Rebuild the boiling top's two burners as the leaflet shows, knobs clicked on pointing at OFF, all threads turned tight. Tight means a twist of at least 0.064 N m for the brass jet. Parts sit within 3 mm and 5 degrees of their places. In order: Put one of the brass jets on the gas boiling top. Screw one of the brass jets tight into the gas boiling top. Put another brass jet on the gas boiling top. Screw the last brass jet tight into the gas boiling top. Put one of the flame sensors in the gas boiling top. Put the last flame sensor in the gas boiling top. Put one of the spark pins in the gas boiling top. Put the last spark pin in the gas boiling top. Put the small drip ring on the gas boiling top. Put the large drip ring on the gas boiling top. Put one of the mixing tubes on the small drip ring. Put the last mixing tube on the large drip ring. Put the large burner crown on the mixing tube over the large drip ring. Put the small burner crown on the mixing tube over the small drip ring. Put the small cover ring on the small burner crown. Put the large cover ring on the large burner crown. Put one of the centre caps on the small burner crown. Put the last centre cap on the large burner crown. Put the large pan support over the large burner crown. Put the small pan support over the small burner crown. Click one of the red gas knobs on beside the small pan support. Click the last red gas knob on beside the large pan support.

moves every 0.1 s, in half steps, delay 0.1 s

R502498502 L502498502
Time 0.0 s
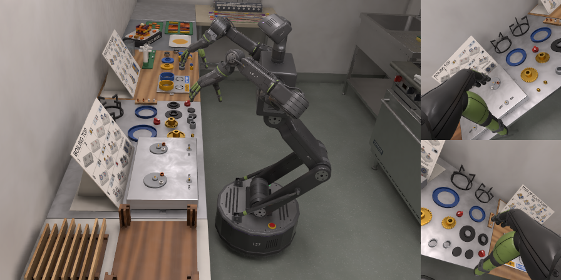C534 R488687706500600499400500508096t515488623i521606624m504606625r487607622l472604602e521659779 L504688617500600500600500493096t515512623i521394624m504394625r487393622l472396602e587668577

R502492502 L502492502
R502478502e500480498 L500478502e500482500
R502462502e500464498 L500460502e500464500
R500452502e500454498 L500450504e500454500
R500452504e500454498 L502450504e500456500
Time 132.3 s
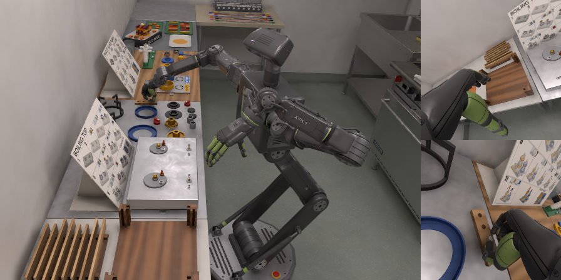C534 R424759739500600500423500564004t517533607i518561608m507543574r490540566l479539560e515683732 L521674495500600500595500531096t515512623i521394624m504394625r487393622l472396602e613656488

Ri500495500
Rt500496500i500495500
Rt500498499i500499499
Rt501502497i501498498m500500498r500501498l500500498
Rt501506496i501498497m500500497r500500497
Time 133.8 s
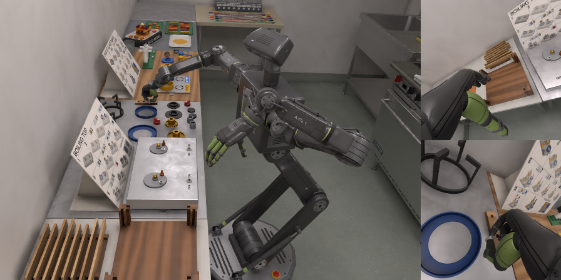C534 R427753725500600500415500552000t518535606i519555608m507543564r490541558l478541553e519684734 L521674495500600500595500531096t515512623i521394624m504394625r487393622l472396602e613656488

R523474397500484500500i501495497m500501499r500501499
R520474395500484500500
R520474395498484498500
R523474397498482498500r499501499l500501499
R523474397500482498500
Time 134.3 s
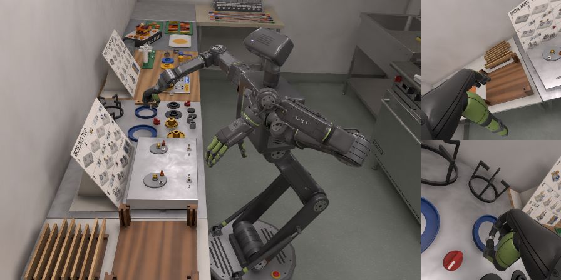C534 R433746697500600500408500539000t518535606i519555608m507545563r490542556l478541551e518683733 L521674495500600500595500531096t515512623i521394624m504394625r487393622l472396602e613656488

R521476399500484500500
R521476397500484500500
R521476397500482498500
R521476397500482498500e446476468
R521476399498482500500e443474460
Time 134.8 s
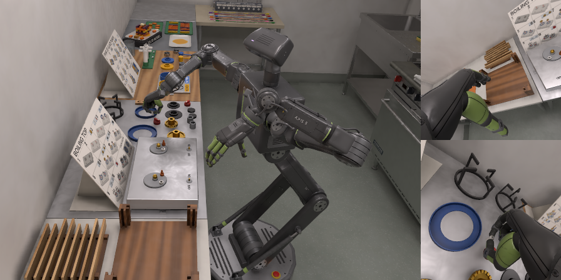C534 R439740669500600500403500523000t518535606i519555608m507545563r490542556l478542551e507680728 L521674495500600500595500531096t515512623i521394624m504394625r487393622l472396602e613656488

R521476399498482500500e443474456
R521478397500480500500e440476450
R521478397500480500500e439474442
R521478397500482500500
R521480397500480500500
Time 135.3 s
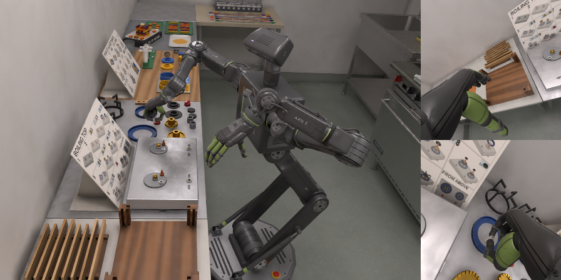C534 R445734642500600500400500506000t518535606i519555608m507545563r490542556l478542551e491673715 L521674495500600501595500531096t515512623i521394624m504394625r487393622l472396602e613656487

R520482395498480498500
R521482397498480498500
R521484399500478500500e457480418
R521484399500478502500e462478414
R521486397498478500500e468482411
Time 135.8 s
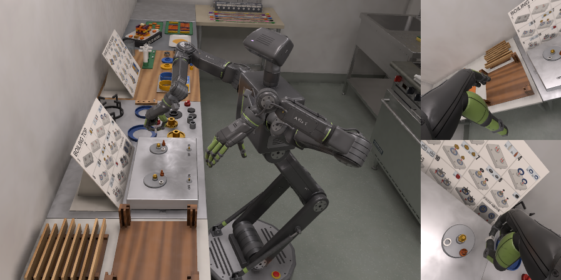C534 R450730613500600501401500486000t518535606i519555608m507545563r490542556l478542551e477668695 L521674495500600501595500531096t515512623i521394624m504394625r487393622l472396602e613656487

R521490397498478500500
R521492397500478500500
R521494397500478500500
R521496397498476500500
R521502399498476500500
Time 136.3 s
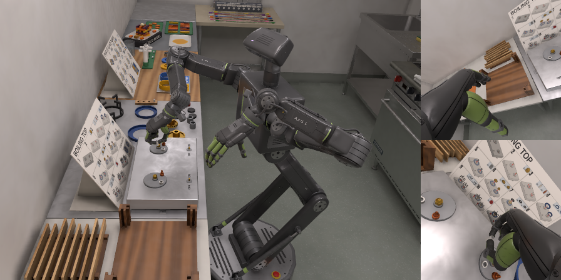C534 R455728584500600501406500466000t518535606i519555608m507545563r490542556l478542551e470665670 L521675494500600501595500531096t515512623i521394624m504394625r487393622l472396602e613656487

R521506399498474500500
R521510399498474500500
R521518401498474500500
R520528407498476502500
R517532416498478502500
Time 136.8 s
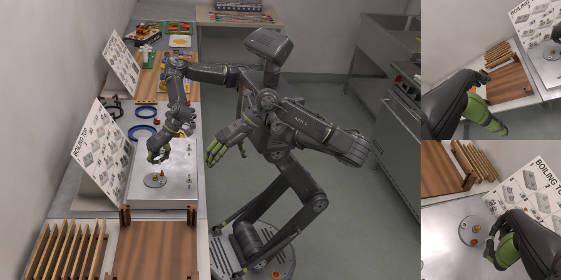C534 R461732556500600501417501445000t518535606i519555608m507545563r490542556l478542551e469668647 L521675494500600501595500531096t515512623i521394624m504394625r487393622l472396602e613656488

R513530438500482500500
R508524461500488500500
R504514483
hold
hold
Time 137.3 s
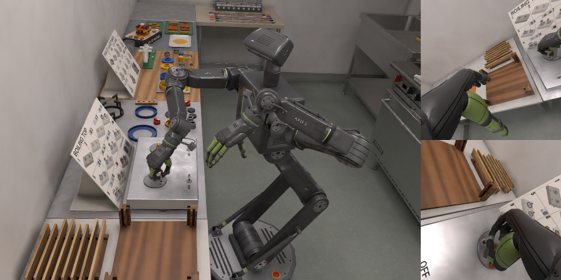C534 R463738543500600501424501436000t518535606i519555608m507545563r490542556l478542551e471674634 L521675494500600501595500531096t515512623i521394624m504394625r487393622l472396602e613656488

hold
hold
hold
R500496504
R501496506
hold
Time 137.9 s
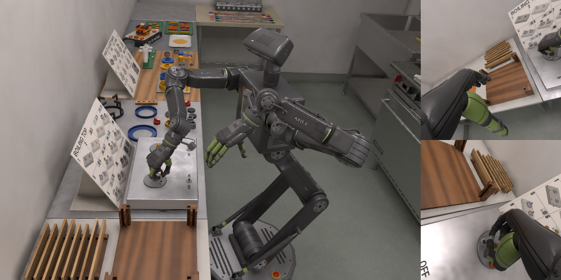C534 R463738543500600501423500436000t518535606i519555608m507545563r490542556l478542551e471674635 L521675494500600501595500531096t515512623i521394624m504394625r487393622l472396602e613656488

hold
hold
R502504502498500500500
R502512502
R500514504
R500510502
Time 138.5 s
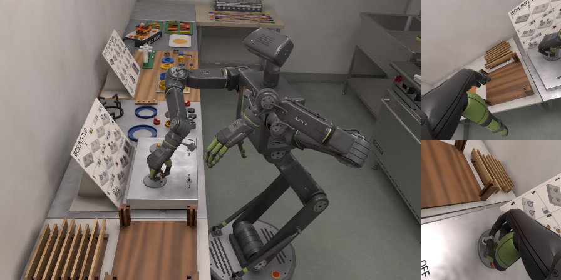C534 R463740544500600500424500436000t518535606i519555608m507545563r490542556l478542551e471675635 L521675494500600501595500531096t515512623i521394624m504394625r487393622l472396602e613656488

R500506502
Rt500504499i501494497r500501500
hold
hold
R502504504
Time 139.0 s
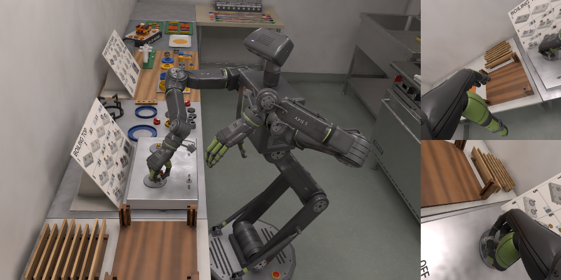C534 R463741544500600500423500436000t517534607i519555607m507545563r490543556l478542551e471676635 L521675494500600501595500531096t515512623i521394624m504394625r487393622l472396602e613656488

R504510504i501496498
R502510504t500501499i500499499
Rt500499500i500501500
Rt500496500i499503500
Rt500494502i499505500
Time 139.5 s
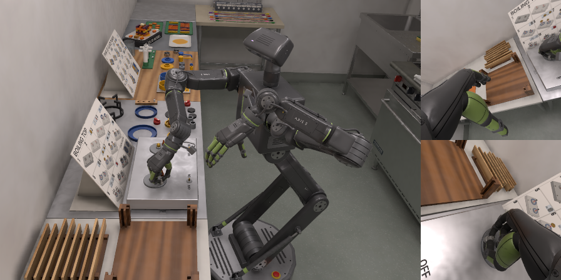C534 R463743544500600500423500436002t517534606i519556608m507545563r490543556l478542551e471677635 L521675494500600501595500531096t515512623i521394624m504394625r487393622l472396602e613656488

R500500502t500494500i499508500m500499505r500498504l501498504
Rt500499499i499506500m500500506r500499504l500499503
R502496502m500500506r500498506l501498505
R502480502t500502500m499500506r500500504l500499503
R502464504r500500504l500500503
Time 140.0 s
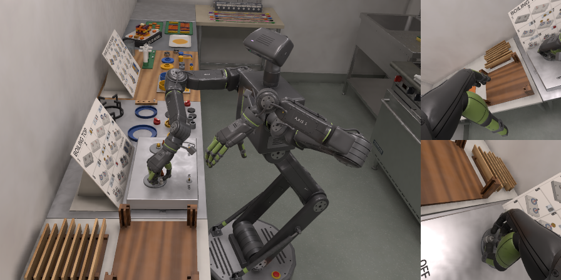C534 R463743544500600500423500436010t517529606i518564608m507544570r490541561l478540555e471677635 L521675494500600501595500531096t515512623i521394624m504394625r487393622l472396602e613656488

R500464514500506500500t500501500r500500502l500500502
R497470530500514500500m500500502r500500502
R495474561500520500500l501500501
R490474590500522500500r500500501l501500501
R488478604500522500500r500499501
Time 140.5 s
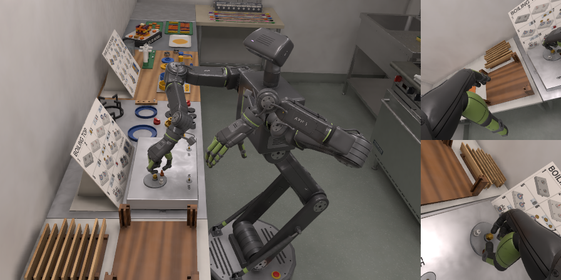C534 R462735553500600500417500445009t517530606i518564608m506543574r490541565l478540558e470672640 L521675494500600501595500531096t515512623i521394624m504394625r487393622l472396602e613656488

R488480606500520500500l500500501
R486484606500518500500
R484484606500518500500
R484488606502518500500e508484592
R484490608502516498500l501499500e515488595
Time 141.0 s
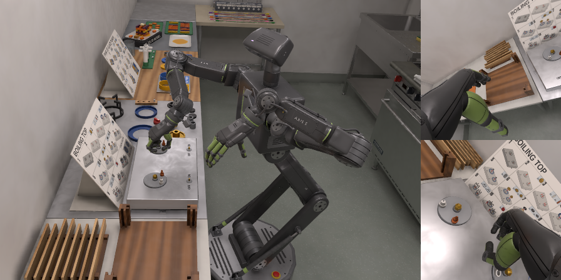C534 R458731581499600499408499461009t517530606i518564608m506543574r490540566l478540559e468667664 L521675495500600501595500531096t515512623i521394624m504394625r487393622l472396602e613656487

R486492606502516498500e519496596
R484494608500516500500e527500596
R482496607500516500500
R482496607502516500500
R484498604502514500500
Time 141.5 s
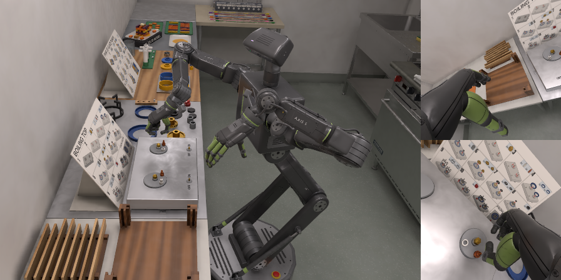C534 R453729609500600499403499475009t517530606i518564608m506543574r490540566l479539559e475666690 L521675495500600501595500531096t515512623i521394624m504394625r487393622l472396602e613656487

R484502606500514500500
R482502607500516500500
R482502605502516500500
R482504605502514500500
R482506605500514500500
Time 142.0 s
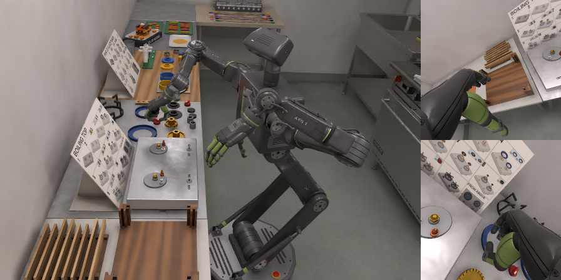C534 R448730638500600500401500489009t517530606i518564608m506543574r490540566l479539559e490672714 L521674495500600501595500531096t515512623i521394624m504394625r487393622l472396602e613656487

R482508605500516500500
R482510605500516500500
R479510603500514500500
R480512605500514500500
R482512605500516500500
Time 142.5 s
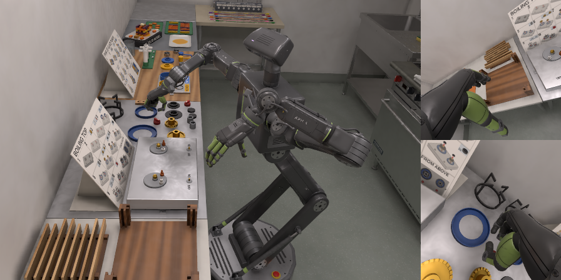C534 R443733666500600499400500502009t517530606i518564608m506543574r490540566l479539559e509679729 L521674495500600501595500531096t515512623i521394624m504394625r487393622l472396602e613656487

R482514605502516500500
R479516603502514500500
R479518601500514500500e542516511
R481520601500516500500e539516510
R481522601500516500500e531516507
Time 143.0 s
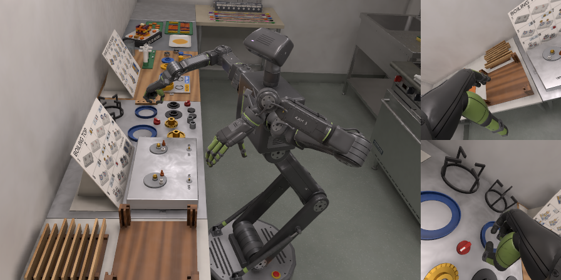C534 R438737695500600499401500516009t517530606i518564608m506543574r490540566l479539559e524684735 L521674495500600501595500531096t515512623i521394624m504394625r487393622l472396602e613656487

R481524601500516500500
R481526601502516500500
R483530601502516502500
R483532599500516502500
R486534594500516500500
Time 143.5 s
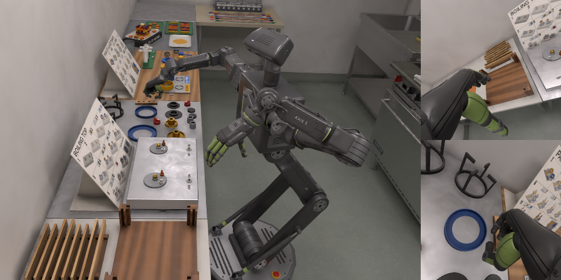C534 R433745722500600499405500531009t517530606i518564608m506543574r490540566l479539559e529686737 L521674495500600501595500531096t515512623i521394624m504394625r487393622l472396602e613656487

R489534586502516500500
R491530565502512500500
R495522541500508502500
R498510520
R500502504502502500500
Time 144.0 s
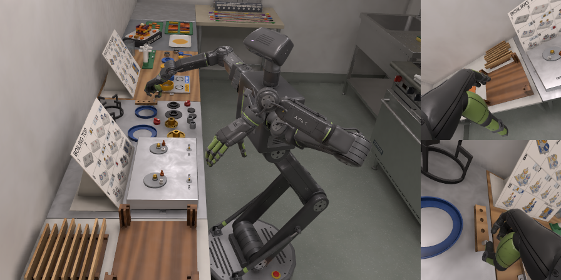C534 R431753740500600499409500541009t517530606i518564608m506543574r490540566l479539559e527685736 L521674495500600500595500531096t515512623i521394624m504394625r487393622l472396602e613656487

hold
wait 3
R500498498
R500498496
hold
hold
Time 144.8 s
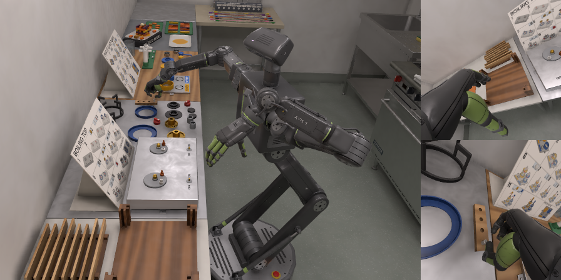C534 R431753740500600500409500542009t517530606i518564608m506543574r490540566l479539559e527685736 L521674495500600500595500531096t515512623i521394624m504394625r487393622l472396602e613656487

hold
R504510498
R506522497
R504524500
R500520500t500505500i500495500
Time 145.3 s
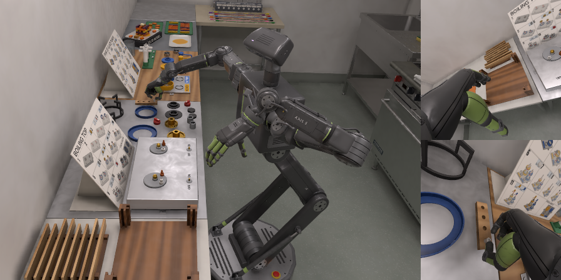C534 R431756740500600500409500541009t517530606i518564608m506543574r490540566l479539559e527685736 L521674495500600500595500531096t515512623i521394624m504394625r487393622l472396602e613656487

R500514500
R500506498i500495500
Ri500495500
Ri500495500
Ri501495500
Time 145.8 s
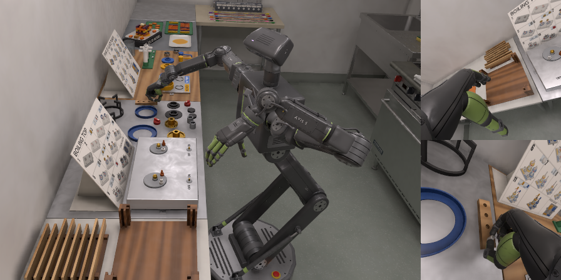C534 R431759740500600500409500541001t517535606i518558608m506543574r490540566l479539559e525685736 L521674495500600500595500531096t515512623i521394624m504394625r487393622l472396602e613656487

Rt500499499i500499499
Rt501503497i501497497m500500497r500501498l500501498
Rt501505497i501497497r500500497l501500497
Rt501504498m500500497r500500497l501500497
R500488500t500505499i500496499m500500497r500500497l501500497e510508499
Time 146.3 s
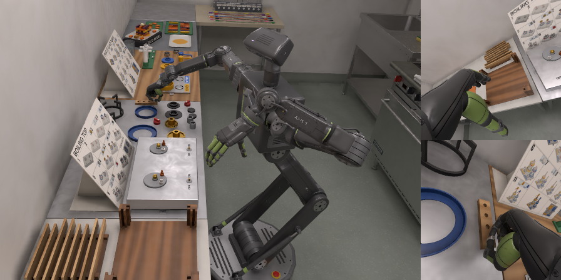C534 R431759740500600500409500541000t518535605i519556607m506544571r490540563l479539557e525685736 L521674495500600500595500531096t515512623i521394624m504394625r487393622l472396602e613656487

R502478496500498500500m500500497r500500497
R502478484500492500500i501495498m500500497r500500497l500500498
R504484467500486500500t501505498m500500497r500500497l500500498
R509482437500480500500
R514478412500478500500m500500497r500501498l500501498
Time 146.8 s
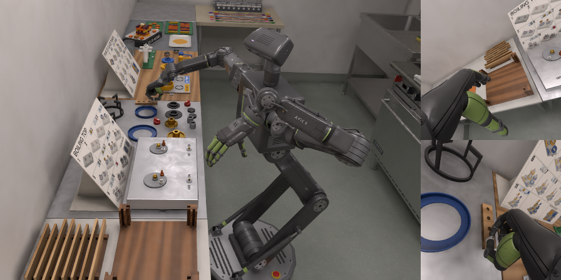C534 R432755735500600500406500535000t517535606i519556608m506544567r490540559l479539553e528686736 L521674495500600500595500531096t515512623i521394624m504394625r487393622l472396602e613656487

R517474399500478500500
R516472396500478500500
R518472393500478500500m500501498r499501499l500501499
R518472395500480498500
R518472395498480498500
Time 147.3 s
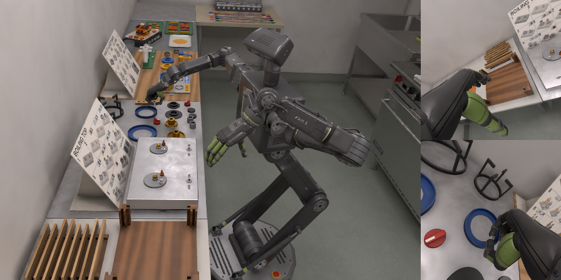C534 R437748708500600501401499515000t518535606i519556608m506544563r490541557l478541551e529686737 L521674495500600500595500531096t515512623i521394624m504394625r487393622l472396602e613656487

R518470395498480500500r500501499l500501500
R521470397500480500500
R521470397500480500500
R521470397500480498500
R521470397500482498500
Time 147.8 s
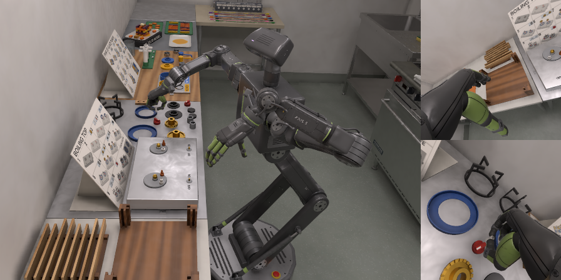C534 R442741680500600500400500496000t518535606i519556608m506545563r490542556l478542551e522684735 L521674495500600500595500531096t515512623i521394624m504394625r487393622l472396602e613656487

R523470397498482500500
R523472397498480500500e443474472 Le500500500
R523472397500478500500
R523470399500478500500
R527476396500478498500
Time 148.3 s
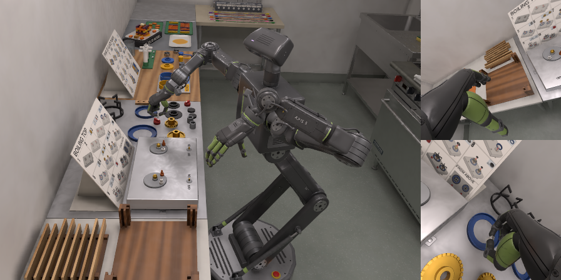C534 R448733652500600500403500478000t518535606i519556608m506545563r490542556l478542551e507678728 L521674495500600500595500531096t515512623i521394624m504394625r487393622l472396602e613656487

R527480396500478498500
R526484394498476500500e432468435
R525490397498474500500e438468432
R525498397500472500500e439472426
R525510399500472500500
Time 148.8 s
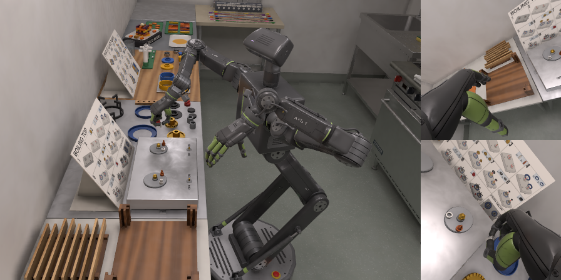C534 R455729623500600500410500456000t518535606i519556608m506545563r490542556l478542551e488670712 L521675495500600501595500531096t515512623i521394624m504394625r487393622l472396602e613656488

R522524405498472500500
R517534416498472500500
R511534436498478500500
R507528459498486500500
R504514483498492500500
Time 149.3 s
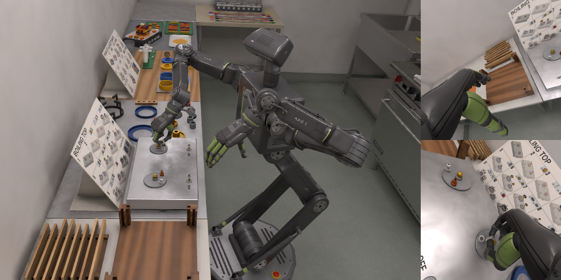C534 R460737600500600500423501437000t518535606i519556608m506545563r490542556l478542551e475670692 L521675494500600501595500531096t515512623i521394624m504394625r487393622l472396602e613656488

hold
R500498504
hold
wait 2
R502498504
R503498506
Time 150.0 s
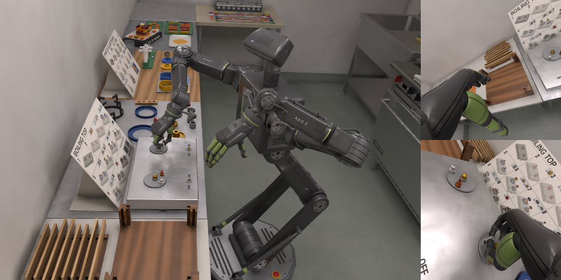C534 R460738599500600500424500435000t518535606i519556608m506545563r490542556l478542551e474671690 L521675494500600501595500531096t515512623i521394624m504394625r487393622l472396602e613656488

R501498506t502506498r500501499
hold
hold
hold
R498506504
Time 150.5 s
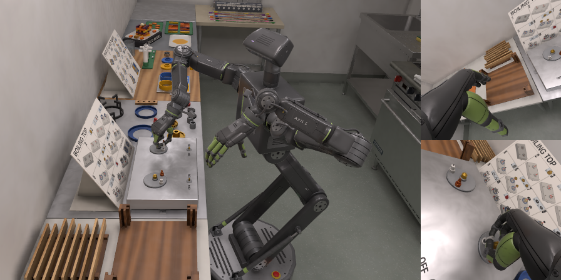C534 R460738599500600500424500435000t519536606i519556608m506545563r490543556l478542551e474671691 L521675495500600501595500531096t515512623i521394624m504394625r487393622l472396602e613656488

R498512504
R498514504
R500510502
R500506502
hold
